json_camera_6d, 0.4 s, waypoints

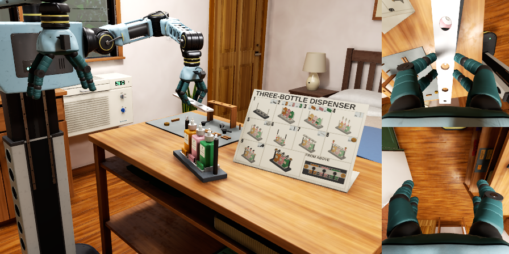R -299 -90 816, -1 95 30, 74 -20 64, 112, tips 19 -66 131, 19 66 131, -19 66 131, -19 -66 131. L 3 -100 1332, -1 94 33, -89 14 -43, 27, tips 18 21 130, 19 -22 131, -19 -22 131, -19 22 130. Base. Camera 548, 1 -95 -31
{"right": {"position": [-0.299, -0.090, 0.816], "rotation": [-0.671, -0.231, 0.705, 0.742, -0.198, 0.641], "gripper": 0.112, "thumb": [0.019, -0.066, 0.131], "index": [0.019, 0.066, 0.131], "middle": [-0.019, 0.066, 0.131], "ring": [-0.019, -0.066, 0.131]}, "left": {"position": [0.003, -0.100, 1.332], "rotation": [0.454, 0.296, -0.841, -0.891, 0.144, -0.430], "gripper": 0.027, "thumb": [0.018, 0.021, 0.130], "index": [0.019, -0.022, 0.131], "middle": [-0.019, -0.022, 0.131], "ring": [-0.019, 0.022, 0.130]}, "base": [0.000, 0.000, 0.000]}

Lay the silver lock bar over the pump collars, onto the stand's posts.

{"right": {"position": [-0.301, -0.092, 0.817], "rotation": [-0.671, -0.231, 0.704, 0.741, -0.200, 0.641], "gripper": 0.112, "thumb": [0.019, -0.066, 0.131], "index": [0.019, 0.066, 0.131], "middle": [-0.019, 0.066, 0.131], "ring": [-0.019, -0.066, 0.131]}, "left": {"position": [0.028, -0.046, 1.282], "rotation": [0.424, 0.282, -0.861, -0.906, 0.130, -0.403], "gripper": 0.013, "thumb": [0.018, 0.001, 0.122], "index": [0.019, 0.010, 0.115], "middle": [-0.019, 0.011, 0.114], "ring": [-0.019, -0.010, 0.114]}, "base": [0.000, 0.000, 0.000]}
